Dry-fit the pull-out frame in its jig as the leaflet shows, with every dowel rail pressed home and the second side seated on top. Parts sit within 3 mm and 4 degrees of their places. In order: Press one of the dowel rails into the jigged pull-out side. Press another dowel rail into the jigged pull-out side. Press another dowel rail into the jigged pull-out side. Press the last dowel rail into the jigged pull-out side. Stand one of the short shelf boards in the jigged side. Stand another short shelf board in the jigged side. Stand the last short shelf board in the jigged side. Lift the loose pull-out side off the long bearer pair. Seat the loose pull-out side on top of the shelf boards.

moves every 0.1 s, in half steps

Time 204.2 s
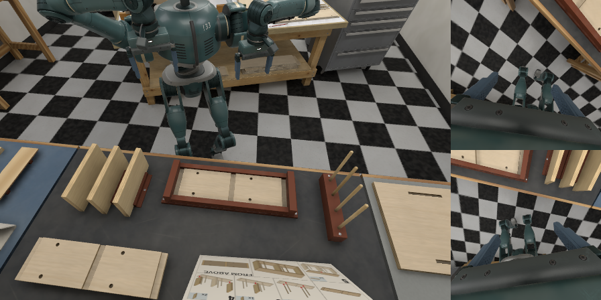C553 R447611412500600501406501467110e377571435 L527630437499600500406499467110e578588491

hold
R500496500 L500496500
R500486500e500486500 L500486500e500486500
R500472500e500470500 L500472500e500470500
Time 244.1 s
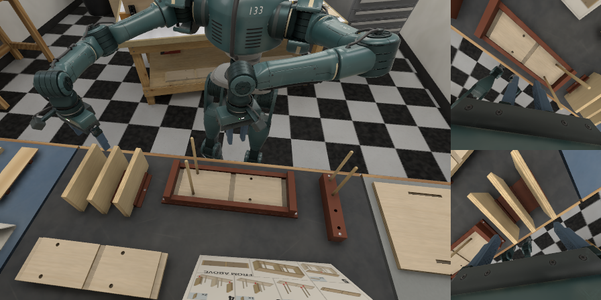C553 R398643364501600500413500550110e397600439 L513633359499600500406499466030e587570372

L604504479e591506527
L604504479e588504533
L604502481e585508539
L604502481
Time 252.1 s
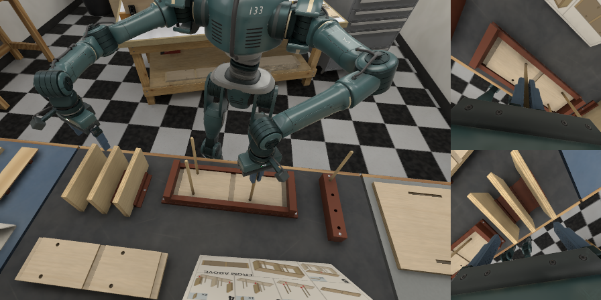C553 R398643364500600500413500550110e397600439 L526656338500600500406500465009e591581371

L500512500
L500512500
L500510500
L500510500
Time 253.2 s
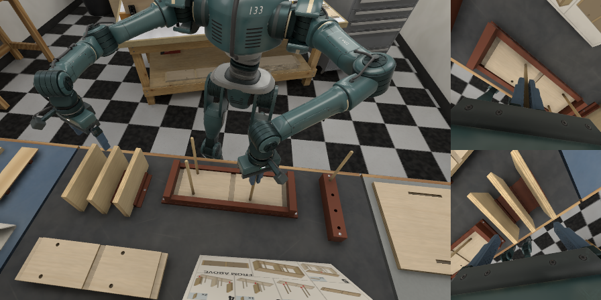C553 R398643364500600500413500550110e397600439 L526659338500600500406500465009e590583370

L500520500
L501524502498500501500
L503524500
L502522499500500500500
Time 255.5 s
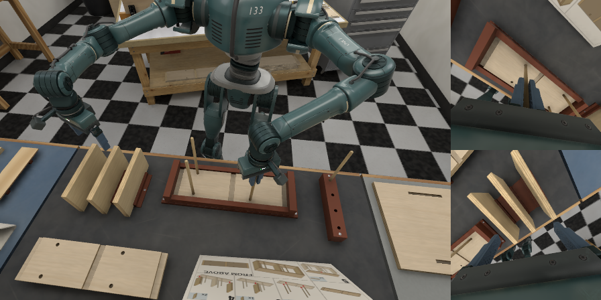C553 R398643364500600500413500550110e397599439 L526660338500600499406500465014e590583370

L500500500500500500500
hold
L500500500
L500492500
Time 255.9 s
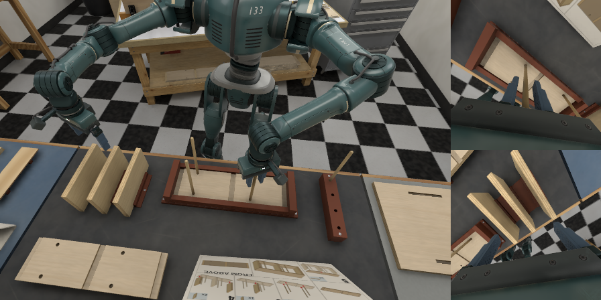C553 R398643364500600500413500550110e397600439 L526660338500600499406500465030e590583370

L500480500
L500460500
L501442502e509468506
L503424500e508458507
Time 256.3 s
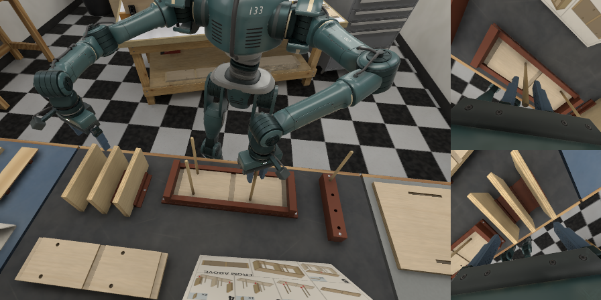C553 R398643364500600500413500550110e397599439 L526652338500600499406500465030e591579371

L506414501
L521424504
L540440510
L564464514
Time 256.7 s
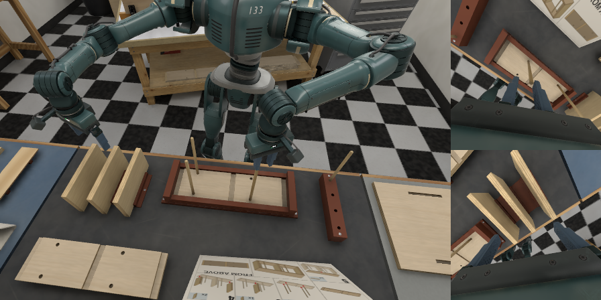C553 R397643364500600500413500550110e397599439 L531635339500600499406500465030e597572374

L583484520
L595498523
L601504524
L601504524
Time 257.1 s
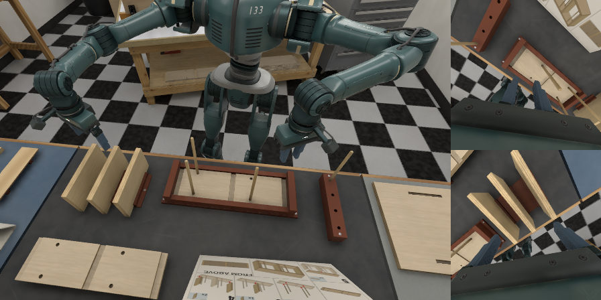C553 R398643364501600500413500550110e397599439 L551633344500600499406499465030e615574384

L601504524
L601504524
L602504525
L601504524502500499500
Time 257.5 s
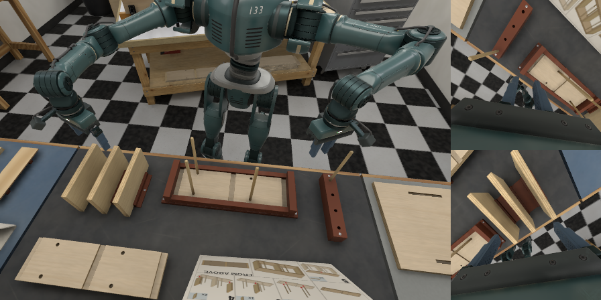C553 R398643364501600500413500550110e397599439 L573634350500600499406499465030e631579398

L601506524
L597506522
L590506522
L571510517
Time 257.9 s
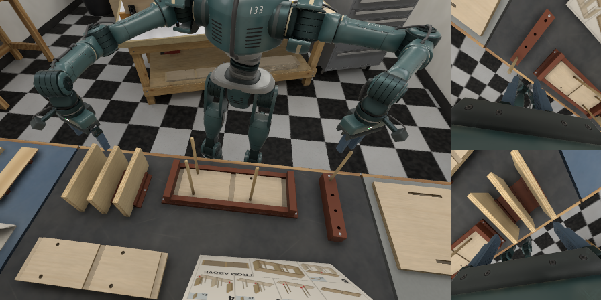C553 R398643364500600500413500550110e397599439 L595635355500600499406499465030e641585414

L550512512
L528510507
L511508502
L503504500
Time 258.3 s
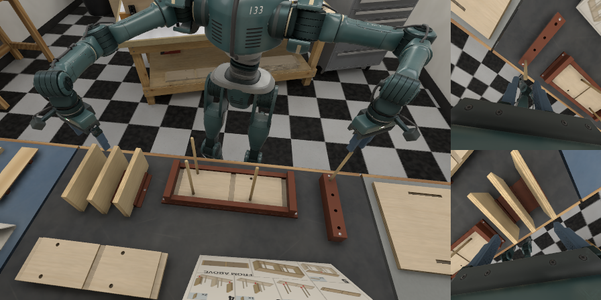C553 R398643364500600500413500550110e397599439 L602638357500600500406500465030e643588420

hold
hold
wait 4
L500510500
L500526500
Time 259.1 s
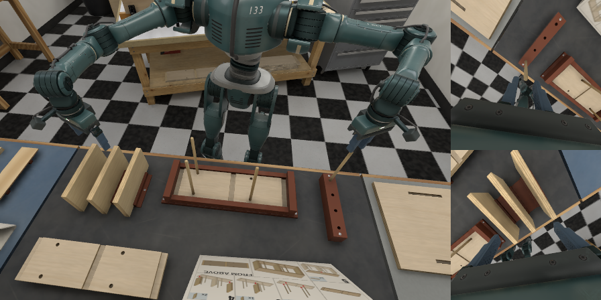C553 R398643364500600500413500550110e397599439 L602639357500600500406500465030e643588420

L500548500
L502566499
L502576499
L500576500
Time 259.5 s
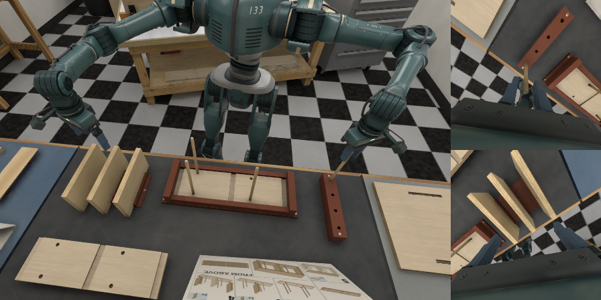C553 R398643364500600500413500550110e397599439 L602652357500600500406500465030e643588419

L500562500
L500546500
L500530500
L500516500
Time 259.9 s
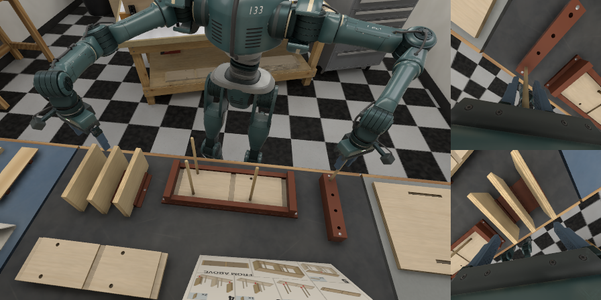C553 R398643364500600500413500550110e397599439 L602663357500600500406500465030e642588417

hold
hold
L500502500500500500470
hold
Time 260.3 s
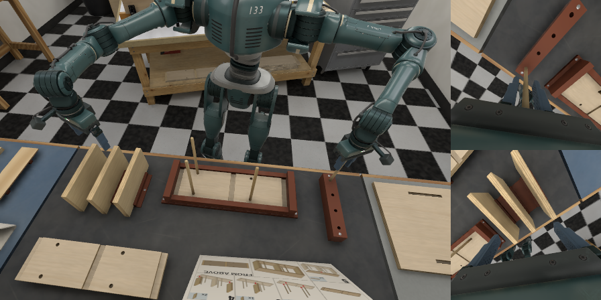C553 R397643364500600500413500550110e397599439 L602664357500600500406500465024e642588417

hold
hold
hold
hold
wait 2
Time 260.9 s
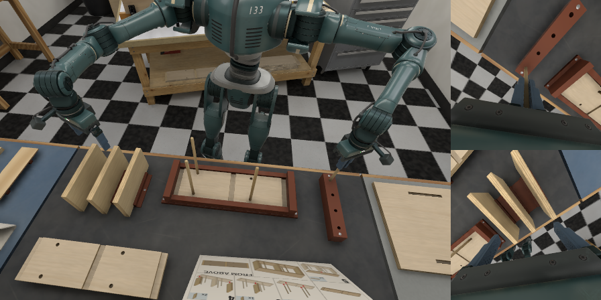C553 R397643364500600500413500550110e397599439 L602664357500600500406500465009e642588417

L502492499
L502482499
L500462500
L498444501
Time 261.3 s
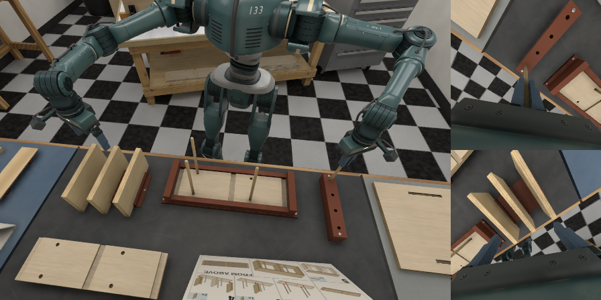C553 R398643364500600500413500550110e397599439 L602658357500600500406500465009e643588418

L488434501
L474432502
L447448503
L427468503
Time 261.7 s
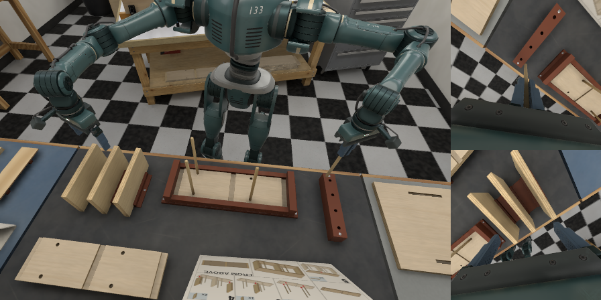C553 R398643364500600500413500550110e397599439 L594645357500600499406500465009e642587417

L407484503
L395496504
L391502505e454480427
L391502505e445478424
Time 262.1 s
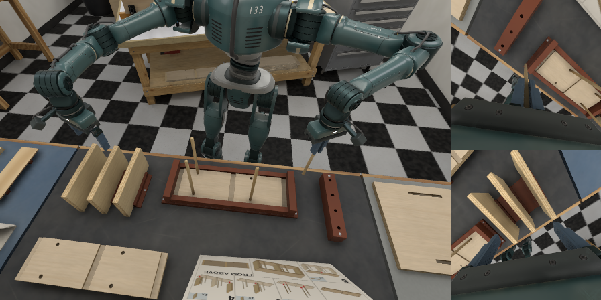C553 R398643364500600500413500550110e397599439 L571644358501600500406501465009e634584402

L391500505e439478426
L391502505
L395504504
L399510506
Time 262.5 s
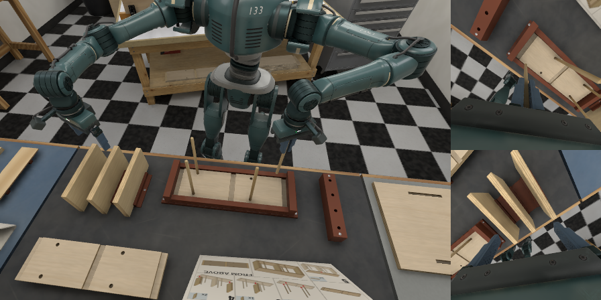C553 R398643364500600500413500550110e397600439 L547645359501600500406501465009e619580385

L411522505
L424532505
L439538506
L455538504
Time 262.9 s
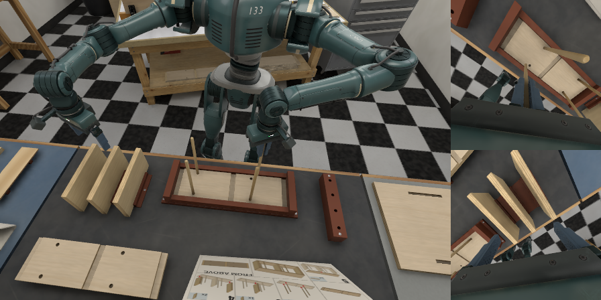C553 R397643364500600500413500550110e397600439 L531652360501600500406501465009e604582376

L471528502
L482516503
L491508502
hold
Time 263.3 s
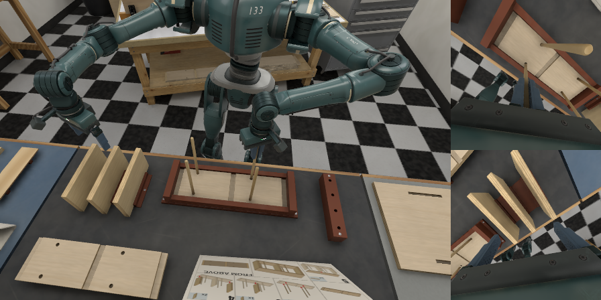C553 R398643364500600500413500550110e397600439 L528655361500600500406500465009e600584374

hold
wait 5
L502502499
L502506499
L500508500498500501500
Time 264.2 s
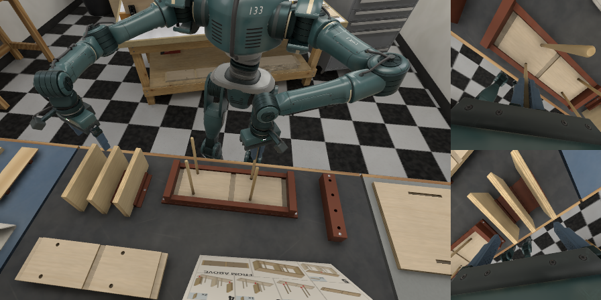C553 R398643364500600500413500550110e397600439 L528656360500600500406500465009e600584374

L500510500
L501512502
L500512500
L500510500
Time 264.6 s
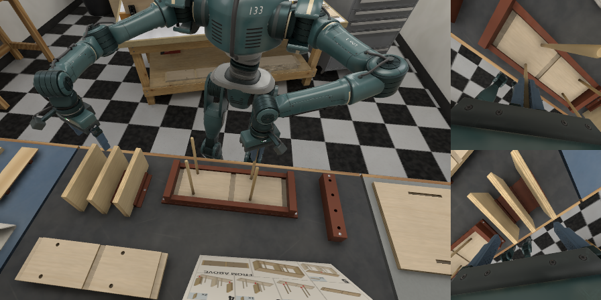C553 R398643364500600500413500550110e397600439 L528658361500600499406500465009e600585374

L500510500
L500510500
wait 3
L500508500
L500510500
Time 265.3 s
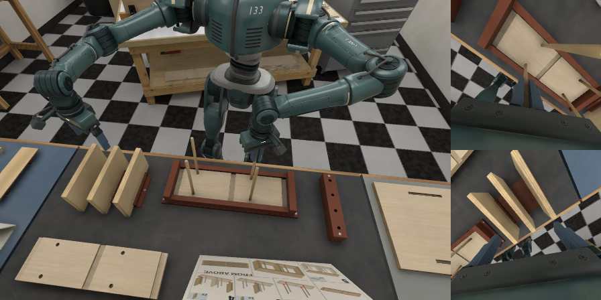C553 R398643364500600500413500550110e397600439 L528659361500600499406500465009e600586374

L500514500
L502520499
L502522499e497502500
L500524500
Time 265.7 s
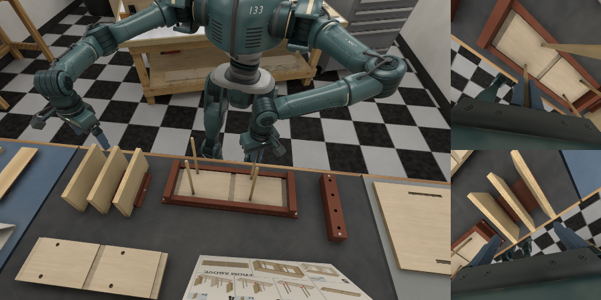C553 R398643365500600500413500550110e397599439 L528660360500600499406500465009e599586373

L500522500
L503524500
hold
hold
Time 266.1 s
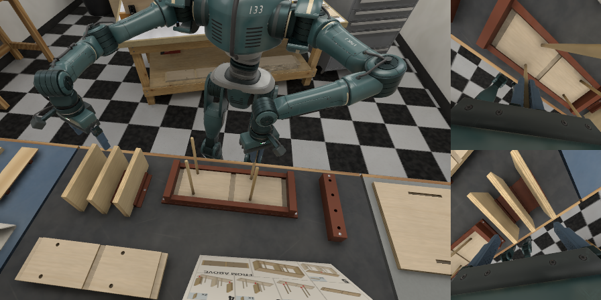C553 R398643365500600500413501550110e397599439 L528660361500600499406500465009e599585373

L502520499
L502516499
L502512499
L503506500
L501502502
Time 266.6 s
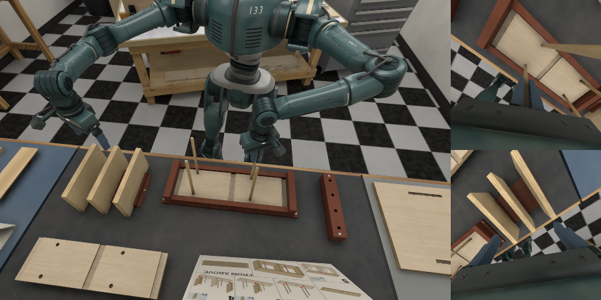C553 R397643364500600500413500550110e397600439 L528660361500600499406499465009e600586373

L500498500
hold
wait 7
L500500500499500498521
hold
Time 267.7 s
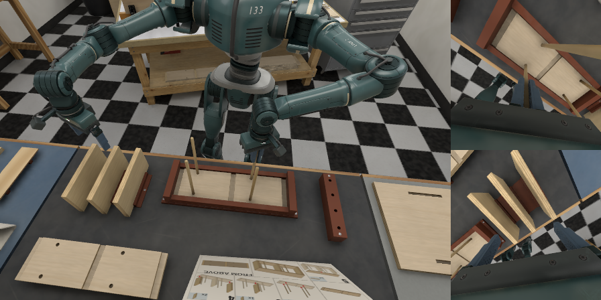C553 R398643364500600500413500550110e397599439 L528660361500600499406500465010e599585373

hold
hold
hold
hold
L500498500
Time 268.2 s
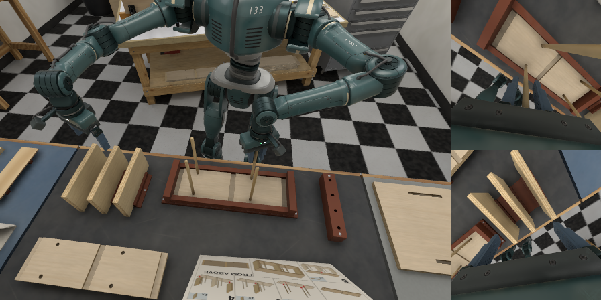C553 R398643364500600500413500550110e397599439 L528660360500600499406500465030e599585373

L500490500
L500478500
L500458500
L500436500
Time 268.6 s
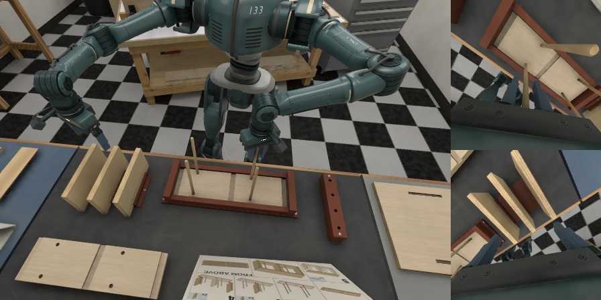C553 R398643364500600500413500550110e397599439 L528655361500600499406500465030e600583374

L503420498
L505412496500504500490
L513420488502510499500
L523434477502516499500e517472512
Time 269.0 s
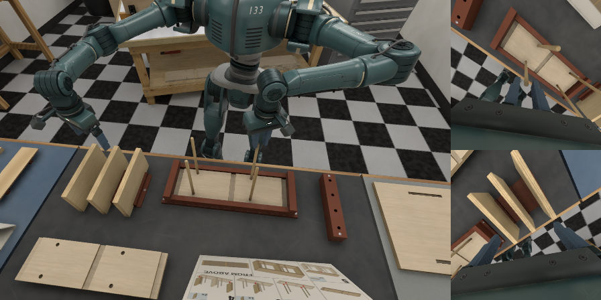C553 R398643364500600500413500550110e397599439 L529637359500600499405500469020e603576376

L535456466500524500500e524482515
L545474456500532500500e526494515
L550482450502536499500
L550484450502538499500
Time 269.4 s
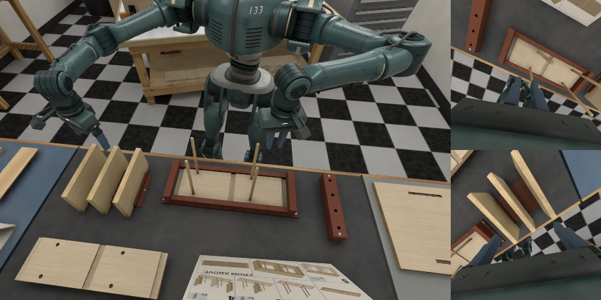C553 R398643364500600500413500550110e397599439 L539629350500600499400500491020e608574379

L550486450500538500500
L552486450500538500500
L552486450500538500500
L551486451500538500500
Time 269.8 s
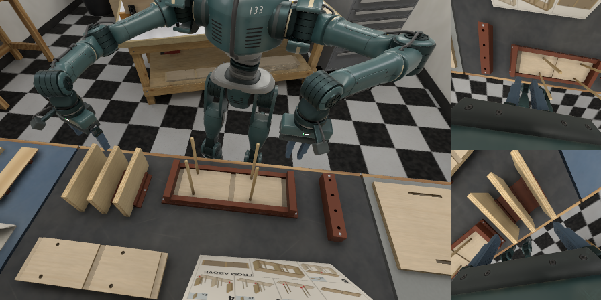C553 R398643364500600500413500550110e397599439 L550626339499600500402499520020e613575381

L546488455499534498500
L538490461499528498500
L527492472500520500500
L517494482500514500500
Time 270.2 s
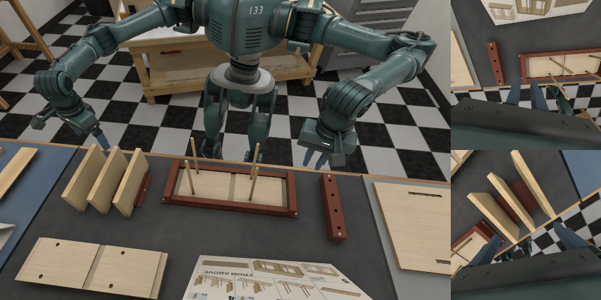C553 R398643364500600500413500550110e397599439 L559623331499600500408499540020e614576382

hold
L502500499
hold
hold
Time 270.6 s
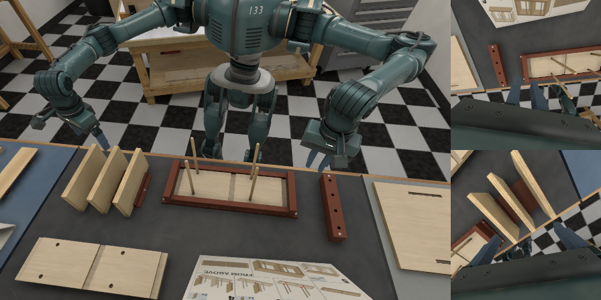C553 R397643364500600500413500550110e397599439 L560623330499600500410500543020e614576382

B499498503
B496494510
B492487520
B488480531
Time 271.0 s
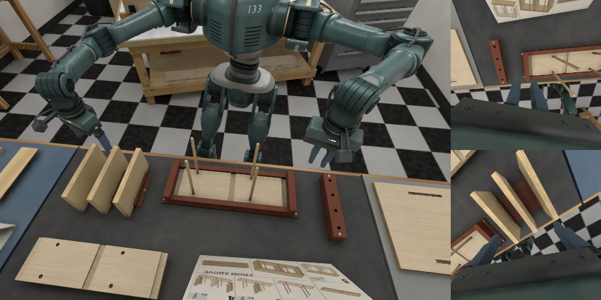C553 R399643363500600500412500547110e396599437 L562623334499600500408500540020e614576388

B485474540
B483470547
B481468551
B481466554
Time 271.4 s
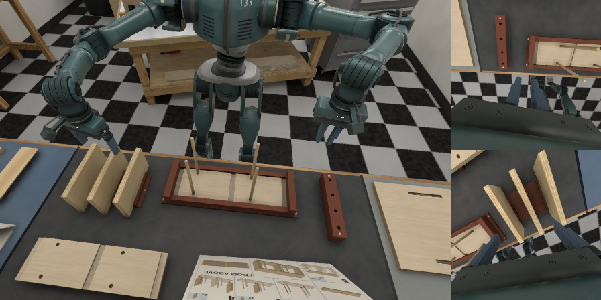C553 R407643357500600500405500533110e392599431 L572623355499600500403500525020e616576412

B481465554
B481467552
B482470548
B485474541
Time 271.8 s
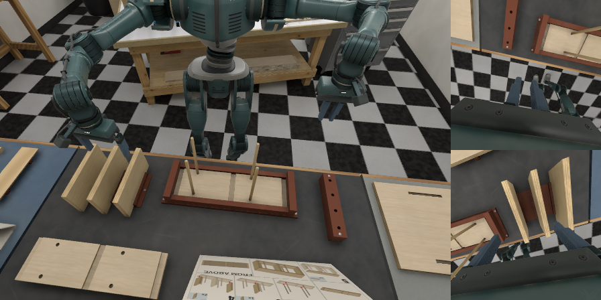C553 R415643353500600500402500517110e389599423 L579623376500600499400500510020e613576441

B488479533
B492485524
B495492513
hold
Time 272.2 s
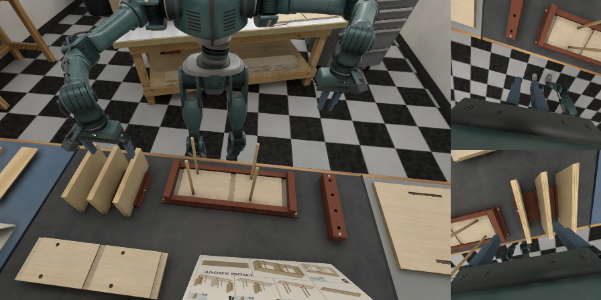C553 R418643352500600500401500511110e387599419 L580623385500600499400500503020e609576454

hold
hold
hold
hold
hold
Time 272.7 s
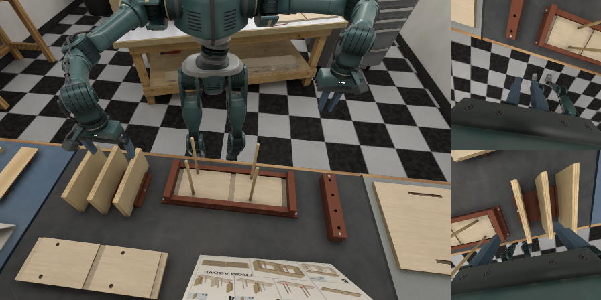C553 R418643352500600500401500512110e388599420 L580623384500600499400500504020e609576454

hold
R500508500500500500460
R502520499500500500460
R503538498499500498460
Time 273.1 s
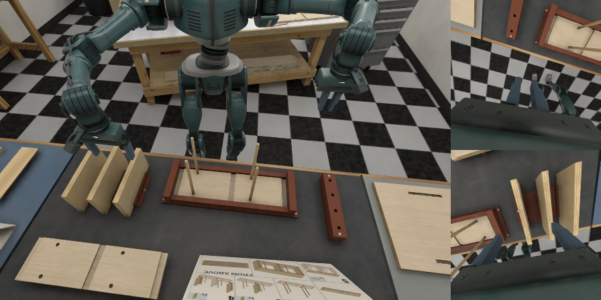C553 R418646352501600500401501512097e388600420 L580623385500600499400500504020e609576454

R505552496499500498460
R505562496499500498460
R506566498500500497467
R506556498
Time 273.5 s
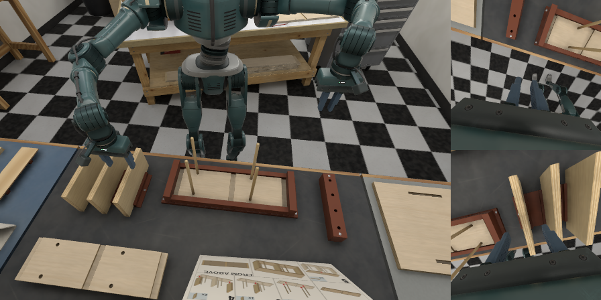C553 R419660351502600500401502512061e389606420 L580623384500600499400500504020e609576454

R503542498
R502524499
R500512500
hold
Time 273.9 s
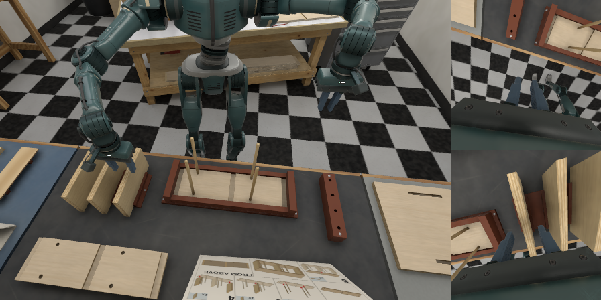C553 R419665351502600500401502512050e390609420 L580623385500600499400500504020e609576454

hold
hold
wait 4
R500508500500500500492
R500520500
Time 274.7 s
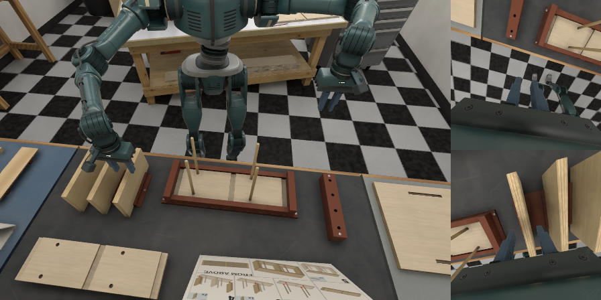C553 R419666351502600500401502512042e390609421 L580623385500600499400500504020e609576454

R500538500
R502552499
R503562500499500498500
R500564500
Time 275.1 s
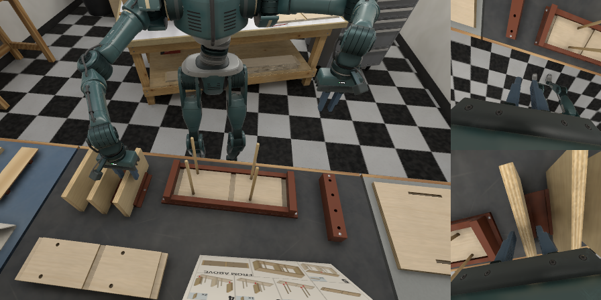C553 R420678351503600500401503512042e392613421 L580623384500600499400500504020e609576454

R500556500
R500544500
R500528500e506504498
R500516500
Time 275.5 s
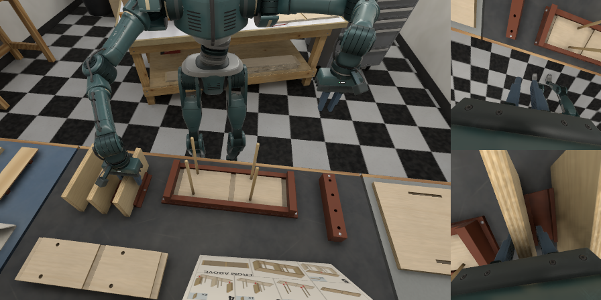C553 R419686351503600499401503512042e394617421 L580623384500600499400500504020e609576454

hold
hold
R500500500500500500460
R500500500500500500460
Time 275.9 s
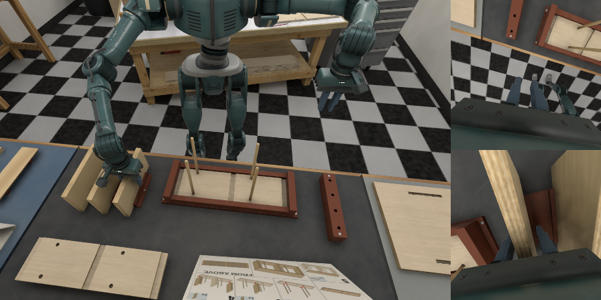C553 R419686351503600499401503512038e394616421 L580623385500600499400500504020e609576454

R500500500500500500460
R500500500500500500467
hold
hold
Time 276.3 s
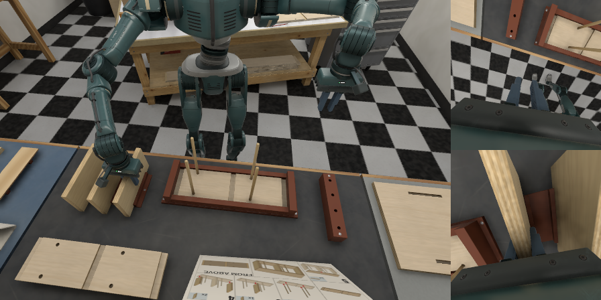C553 R419686351503600499401503512018e394617421 L580623385500600499400500504020e609576454

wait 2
R500492500
R501480502
R502460503496500501500
R505442506491500502500
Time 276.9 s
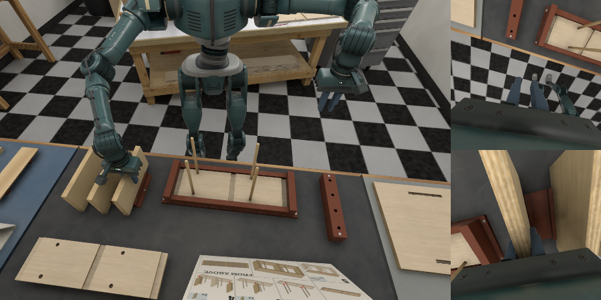C553 R420682351502600498401502512018e392615422 L580623384500600500400500504020e609576454

R510426510483500501500
R514416515474500502500
R516414521468500504500
R521418524465500504500
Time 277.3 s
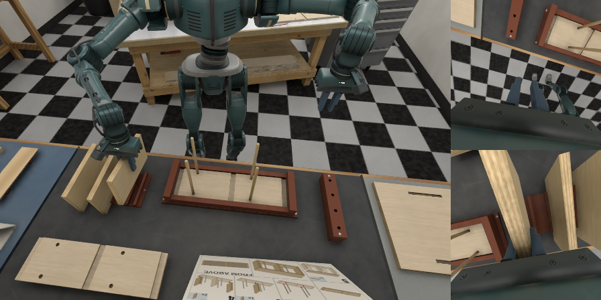C553 R422665354500598480401502512018e381611428 L580623384500600499400500504020e609576454

R528430527465500504500
R533446530465500504500e468484527
R540468533464500505500
R547486535462500503500
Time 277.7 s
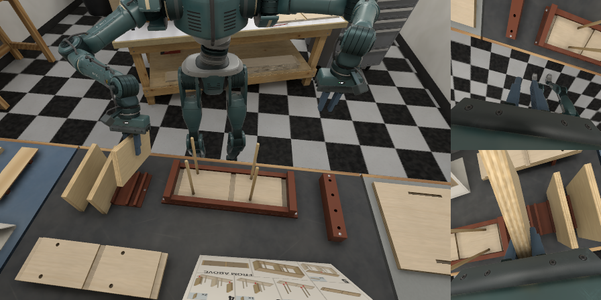C553 R429653360496588453401502512018e374608434 L580623384500600500400500504020e609576454

R551498537462498503500
R552500538462498503500
R553500540464500502500
R552498538465500504500
